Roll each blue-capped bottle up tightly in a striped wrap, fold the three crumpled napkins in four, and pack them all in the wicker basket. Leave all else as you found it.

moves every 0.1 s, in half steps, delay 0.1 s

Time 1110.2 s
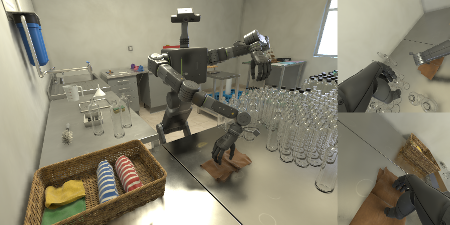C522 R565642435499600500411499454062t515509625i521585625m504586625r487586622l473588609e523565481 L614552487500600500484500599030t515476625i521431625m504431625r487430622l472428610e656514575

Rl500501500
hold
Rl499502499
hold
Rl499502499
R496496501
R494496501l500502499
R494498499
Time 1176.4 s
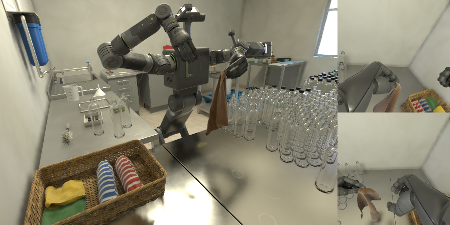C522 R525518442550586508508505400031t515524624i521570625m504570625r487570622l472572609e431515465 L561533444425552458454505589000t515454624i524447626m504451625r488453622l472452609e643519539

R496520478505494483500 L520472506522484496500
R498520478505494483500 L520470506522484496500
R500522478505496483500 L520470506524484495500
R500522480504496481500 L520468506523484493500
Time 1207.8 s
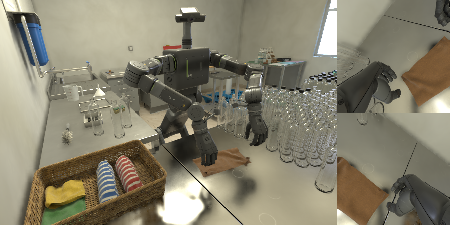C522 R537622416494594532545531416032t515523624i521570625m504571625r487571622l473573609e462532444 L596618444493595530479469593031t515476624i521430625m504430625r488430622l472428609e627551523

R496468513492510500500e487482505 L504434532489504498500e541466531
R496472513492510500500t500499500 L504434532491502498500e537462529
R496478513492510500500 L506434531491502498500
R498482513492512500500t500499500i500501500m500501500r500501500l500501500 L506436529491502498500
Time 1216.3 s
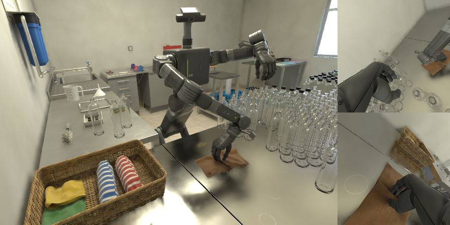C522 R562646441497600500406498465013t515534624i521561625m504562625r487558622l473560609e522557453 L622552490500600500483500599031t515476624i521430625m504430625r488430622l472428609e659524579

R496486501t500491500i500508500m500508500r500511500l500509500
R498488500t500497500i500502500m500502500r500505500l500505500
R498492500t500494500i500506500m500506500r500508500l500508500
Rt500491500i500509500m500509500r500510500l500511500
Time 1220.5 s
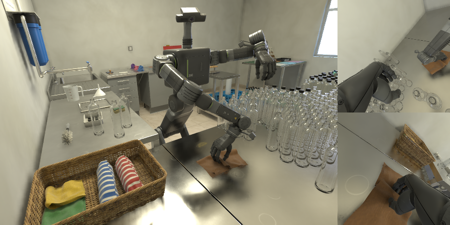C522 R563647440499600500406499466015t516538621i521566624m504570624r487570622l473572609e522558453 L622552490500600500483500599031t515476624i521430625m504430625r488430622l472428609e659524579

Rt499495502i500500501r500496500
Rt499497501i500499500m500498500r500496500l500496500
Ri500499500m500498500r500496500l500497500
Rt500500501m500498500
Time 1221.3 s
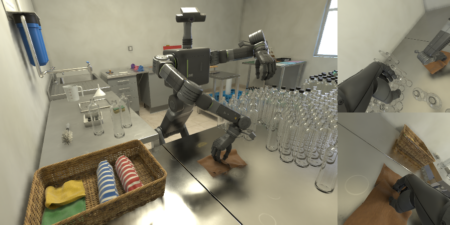C522 R563647440498600500406498466006t516541621i521561624m504564624r487562622l473564609e522558453 L622552490500600500483500599031t515476624i521430625m504430625r488430622l472428609e659524579

Rt502515494i499489497r500497500
R496500501498500500500t502515493m500495499l500498500
R496500501498500502500t502516492i499488496m500494498r500498500l500498500
Rt502517492i500487495m500493498r500497500l500497500
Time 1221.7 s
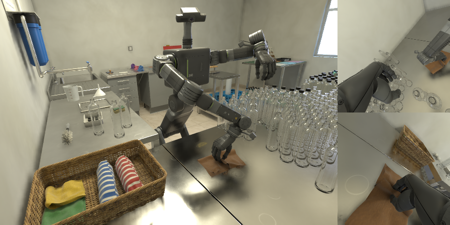C522 R563647440497600500406497466000t516545620i520560624m504560624r487559622l473561609e523559453 L622552490500600500483500599031t515476624i521430625m504430625r488430622l472428609e659524579

hold
Ri500486495m501494498
R498500500t502518491r500498499l500499500
Rm501493497
Ri499485495
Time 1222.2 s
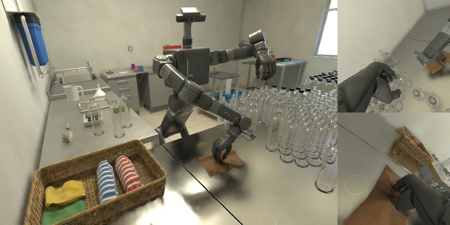C522 R563647440496600499406496466000t516545620i522560624m504559624r487557622l473558609e523559454 L622552490500600500483500599031t515476624i521430625m504430625r488430622l472428609e659524579

hold
R498502500500500500500t502519491l500499500
hold
Rr500498500
R496502501t502520490i498485494m500493497
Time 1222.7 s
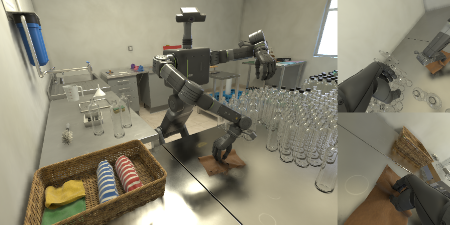C522 R563646440496600499406496466000t517545621i522559625m505559624r487556622l473557609e523559454 L622552490500600500483500599031t515476624i521430625m504430625r488430622l472428609e659524579

R496498501
R496492501
R496482501502500498500
R496470499501498494500i500484494
R494456499500496492500e477464478
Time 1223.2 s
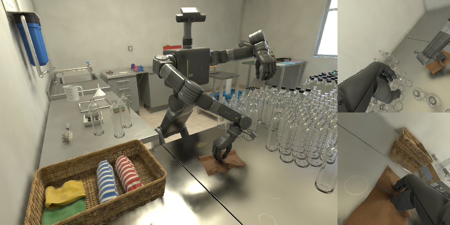C522 R563645440496600500406496466000t516545621i520560625m504559624r487555622l473557609e523558453 L622552490500600500483500599031t515476624i521430625m504430625r488430622l472428609e659524579

R492446500502494489500m500493497l499499500e470454473
R487434495504492491500
R480422490505490493500
R470412484503488493500
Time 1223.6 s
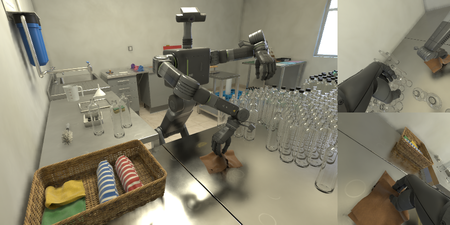C522 R562635440502600501407503462000t517545621i522560625m504558624r487555622l472556609e516550448 L622552490500600500483500599031t515476624i521430625m504430625r488430622l472428609e659524579

R459406478503486493500
R447404470503484493500e420432475
R438406464503482495500e411432481
R429414459503480495500e400438488
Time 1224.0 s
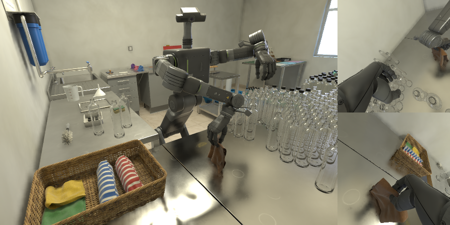C522 R555617436507600503412508454000t517545621i522559625m504558624r487555622l472556609e502537442 L622552490500600500483500599031t515476624i521430625m504430625r488430622l472428609e659524579

R421420455503480493500
R417426452503480493500
R414432450503480493500
R410440449503480495500
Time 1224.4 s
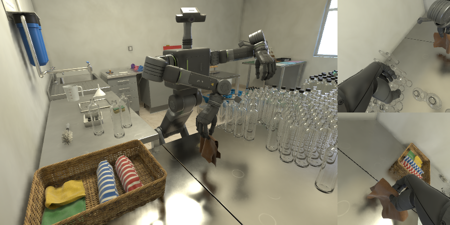C522 R540601427511599506419513442000t517545621i522559625m504558624r487555622l472556609e481527441 L622552490500600500483500599031t515476624i521430625m504430625r488430622l472428609e659524579

R406446448501480496500e389480528
R403456446501482494500
R399464447501484494500
R398474447501484496500
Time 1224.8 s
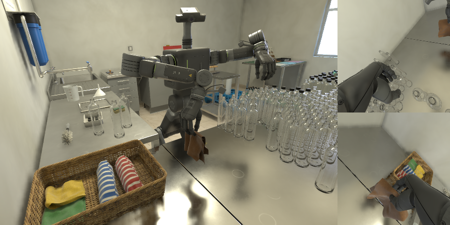C522 R521590416514599509429517432000t517545621i522559625m504558624r487555622l472556609e458523447 L622552490500600500483500599031t515476624i521430625m504430625r488430622l472428609e659524579

R398478447501486496500
R394482448501488494500
R394484448499488494500
R394484450499488496500
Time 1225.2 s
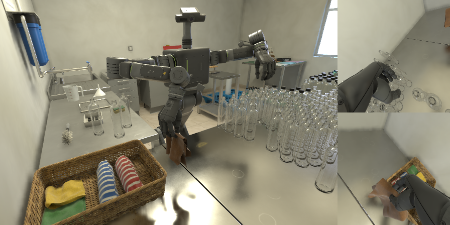C522 R501586405517598512436521426000t517545621i522559625m504558624r487555622l472556609e439527456 L622552490500600500483500599031t515476624i521430625m504430625r488430622l472428609e659524579

R394486450499490496500
R392490452499494496500
R393492454497496496500
R394496458
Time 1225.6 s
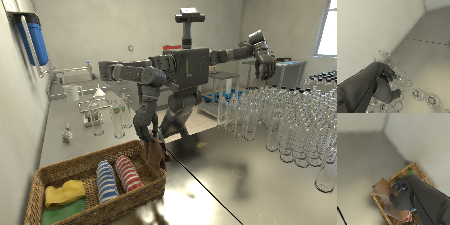C522 R479584395520597514442523421000t517545621i522559625m504558624r487555622l472556609e428531465 L621552490500600500483500599031t515476624i521430625m504430625r488430622l472428609e659524579

R392500461498500498500
R389506465498506498500
R386510470495510497500
R389516474493512497500
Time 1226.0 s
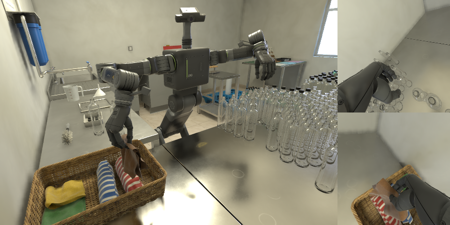C522 R457584386521597513443523421000t517545621i522559625m504558624r487555622l472556609e423533470 L621552490500600500483500599031t515476624i521430625m504430625r488430622l472428609e659524579

R389522476493514497500
R391528475494516499500
R391534475494518499500
R401546475494518499500
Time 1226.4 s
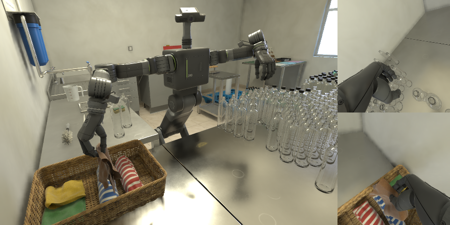C522 R434589380525597507436522426000t517545621i522559625m504558624r487555622l472556609e421535473 L621552490500600500483500599031t515476624i521430625m504430625r488430622l472428609e659524579

R411562475494516499500
R428574478493514504500
R445582482491512506500e525504471
R463584487491508506500e526508468
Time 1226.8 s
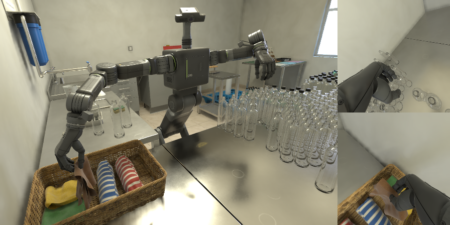C522 R416601375525597501429519433000t517545621i522559625m504558624r487555622l472556609e424535470 L621552490500600500483500599031t515476624i521430625m504430625r488430622l472428609e659524579

R472584491491506508500e531512469
R473568495490506512500e524518477
R469550498489506515500e516518487
R465534501487506517500e507516494
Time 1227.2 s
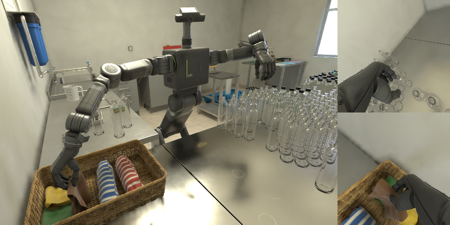C522 R408617372520598494425512435000t517545621i522559625m504558624r487555622l472556609e429537464 L621552490500600500483500599031t515476624i521430625m504430625r488430622l472428609e659524579

R468524502487506515500e503514495
R472518502487508515500e504512497
R473516499489506515500e507514496
R477518498489506515500
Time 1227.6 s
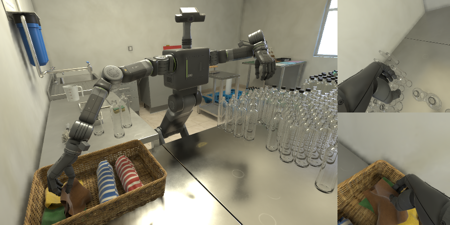C522 R401623372509598485421498439000t517545621i522560625m504558624r487555622l472556609e430540463 L621552490500600500483500599031t515476624i521430625m504430625r488430622l472428609e659524579

R479520498489506515500
R481522498487506515500
R484522499486506513500
R485526499486506513500
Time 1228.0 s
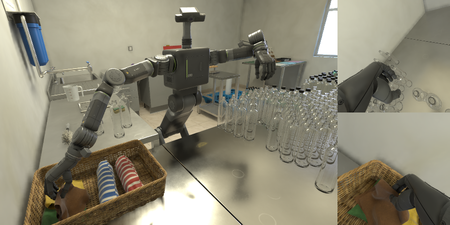C522 R396628371499597477420485442000t517545621i522560625m504558624r487555622l472556609e432543462 L621552490500600500483500599031t515476624i521430625m504430625r488430622l472428609e659524579

R487526498488506513500
R491526498488506513500
R492524500490506510500
R496520499491504508500
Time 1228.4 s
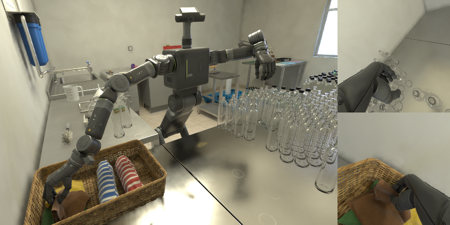C522 R392634370490595469419474447000t517545621i522560625m504559624r487555622l472556609e436549459 L621552490500600500483500599031t515476624i521430625m504430625r488430622l472428609e659524579

R496518501493504507500
R498514500493504507500
R500512502
R500506502496502503500
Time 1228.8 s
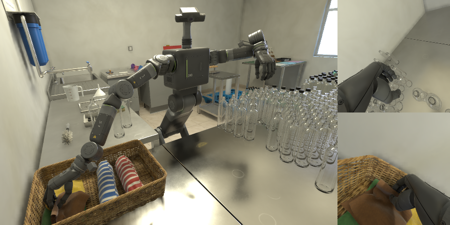C522 R391638369484592465420467451000t517545621i522560625m504559624r487555622l472556609e441555458 L621552490500600500483500599031t515476624i521430625m504430625r488430622l472428609e659524579

hold
hold
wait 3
R503496504
R505494503
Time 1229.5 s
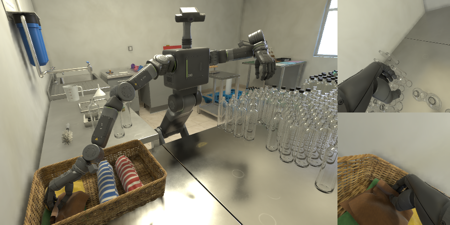C522 R391639369482591463420465452000t517545621i522560625m504559624r487555622l472556609e442557458 L621552490500600500483500599031t515476624i521430625m504430625r488430622l472428609e659524579

R503494504
hold
hold
R498498500498500502500
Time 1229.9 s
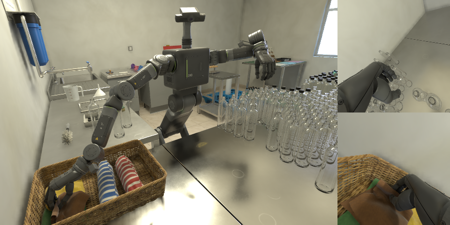C522 R391639370482591464420465452000t517545621i522560625m504559624r487555622l472556609e441556458 L621552490500600500483500599031t515476624i521430625m504430625r488430622l472428609e659524579

R494498501497500505500
R494498501495502507500
R492498502495502507500t502518491i498485494e503518505
R496498501495502505500t501515493i498486495m500494498
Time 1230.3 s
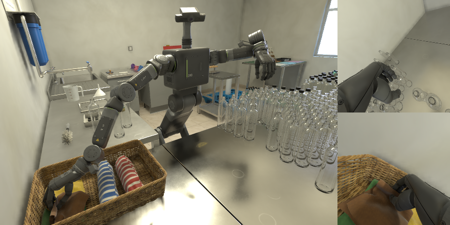C522 R390639369479590462420462453000t517545621i522560625m504559624r487555622l472556609e442558458 L621552490500600500483500599031t515476624i521430625m504430625r488430622l472428609e659524579

R494496501497502505500t501514494i499487495
R496494501497500505500t501509497i500490497m500496499r501500500l500501500
R496494501497500505500t500497501i500497499m501500500r500504500l500505500
R496494503t499489503i500501500m500503500r500506500l500506500
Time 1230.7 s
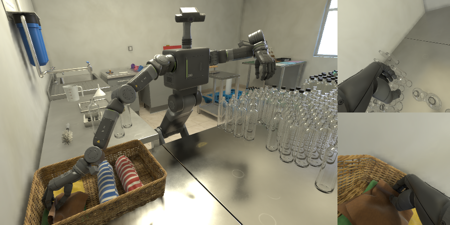C522 R389639369476588460421458454000t516544621i521559625m504558625r488555622l472557609e443561459 L621552490500600500483500599031t515476624i521430625m504430625r488430622l472428609e659524579

R496492503498502502500t499488503i500502500r500506500l500506500
R496492503498502502500t499488502i500505500m500504500r500505500l500505500
R498492500t500494500i500503500
R496490501498500502500t500498500r500502500
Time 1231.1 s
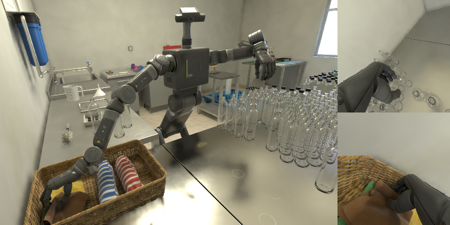C522 R388638369474588459422456456016t515531624i521562625m504562625r487562622l472564609e443561459 L621552490500600500483500599031t515476624i521430625m504430625r488430622l472428609e659524579

R494484501t500499500i500501500m500501500l500501500
R494478499498500502500r500501500l500501500
R492472500496500503500
R492468502
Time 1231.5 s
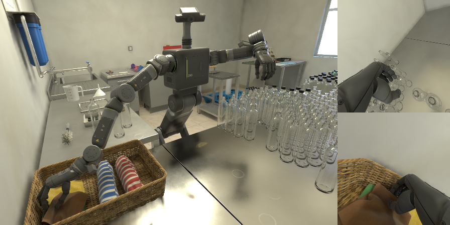C522 R386635368473587458422455456019t515530624i521563625m504563625r487564622l472566609e442559459 L621552490500600500483500599031t515476624i521430625m504430625r488430622l472428609e659524579

R492462502498500502500i500501500m500501500r500501500l500501500
R494458501
R498458500498500502500
R500460502
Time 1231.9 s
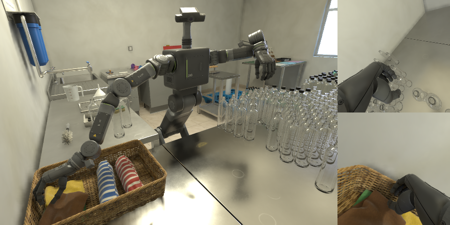C522 R385628368472586457423453457020t515530624i521564625m504564625r487565622l472567609e437554460 L621552490500600500483500599031t515476624i521430625m504430625r488430622l472428609e659524579

R503462504500500500500t500499500m500501500r500501500l500501500
R505460505502498500500
R507460507t500499500i500501500
R510460508504496499500
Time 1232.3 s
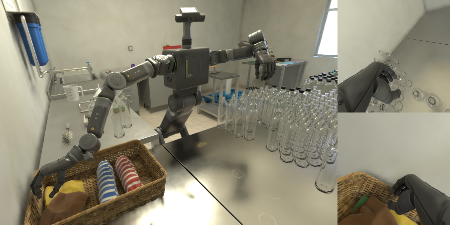C522 R385621369472586458423453456021t515529624i521564625m504565625r487566622l472568609e432547462 L621552490500600500483500599031t515476624i521430625m504430625r488430622l472428609e659524579

R510462508t500499500m500501500r500501500l500501500
R512462510504496497500
R514464509504496497500t500499500i500501500
R516464511505498497500
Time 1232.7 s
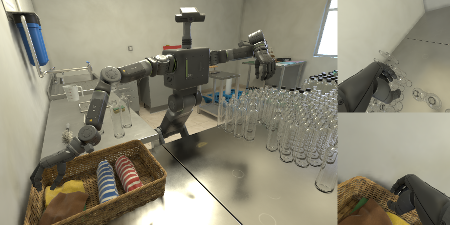C522 R387614370473587459424455453023t515528624i521565625m504566625r487567622l473568609e427541467 L621552490500600500483500599031t515476624i521430625m504430625r488430622l472428609e659524579

R518466511505498497500t500499500m500501500r500501500l500501500
R521466512505496497500
R521468512505496495500t500499500i500501500
R521472512507496494500
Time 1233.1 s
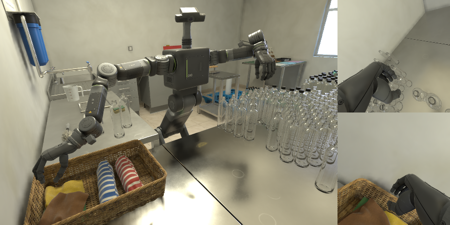C522 R391608372476589462424458450024t515527624i521566625m504567625r487567622l473569609e422537472 L621552490500600500483500599031t515476624i521430625m504430625r488430622l472428609e659524579

R519474513505496495500
R515480511504498497500
R512486508504498497500
R509492502
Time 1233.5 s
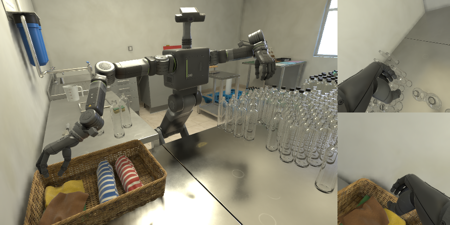C522 R394604375479591465424462447025t515527624i521567625m504567625r487568622l473569609e419535476 L621552490500600500483500599031t515476624i521430625m504430625r488430622l472428609e659524579

hold
hold
hold
R509488504502498500500t500499500i500501500m500501500r500501500l500502500 Lt500502500i500499500m500499500r500499500l500499500
R518476507504496499500t500497500i500503500m500503500r500503500l500503500 Lt500503500i500498500m500498500r500498500l500498500
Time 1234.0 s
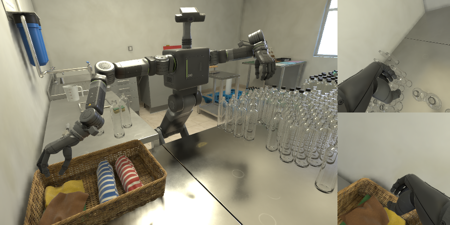C522 R395603375480592465424463447025t515527624i521567625m504567625r487568622l473569609e418535477 L621552490500600500483500599031t515476624i521430625m504430625r488430622l472428609e659524579

R526462509505492497500l500503500 L502498502t500503500i500497500m500497500r500497500l500497500
R535454509509488494500t500497500i500503500m500503500r500503500l500503500 L502496502
R543446512511486494500t500497500i500503500m500503500r500503500l500503500 Lt500503500i500497500m500497500r500497500l501497500
R548442515511484496500t500497500m500503500e483500526 L500496502
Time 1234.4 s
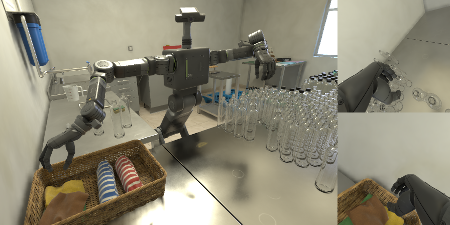C522 R399597376484593468426467441031t515524624i521570625m504570625r487571622l473573609e416534480 L621552490500600500483500599036t515479624i521427625m504427625r488427622l472425609e659524579

R550442516511484496500t500496500i500504500m500504500r500504500l500504500 L502496502t500505500i500496500m500496500r500496500l500496500
R553444518511484496500i500502500l500503500 L502496502t500502500i500498500m500498500r500498500l500498500
R553446520511484496500t501495500i500504500m500504500r500504500l500504500 L502496502t500505500i500495500m500495500r500495500l500495500
R555448520509482496500t501497500 L500496502t500502500i500498500m500498500r500498500l500498500
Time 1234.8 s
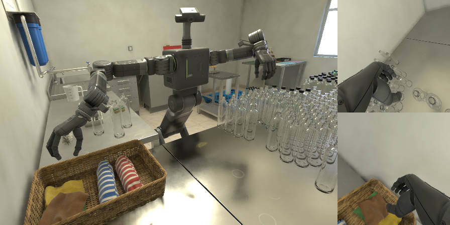C522 R409586379490596474432474431040t514520624i521574625m504574625r487575622l473577609e413533485 L621551490500600500483500599044t515483624i521424625m504423625r488423622l472421609e659524579

R557450521509482496500t500495500i500505500m500504500r500504500l500504500 Lt500505500i500495500m500495500r500495500l500495500
R560452525509482496500t500498500i500502500m500502500r500502500l500502500 L502496502t500502500i500498500m500498500r500498500l500498500
R558454527508482498500t500495500i500504500m500504500r500504500l500504500 Lt500505500i500495500m500496500r500495500l500496500
R559454529508480498500t500498500i500502500m500502500l500502500 L502496500t500502500i500498500m500498500r500498500l500499500
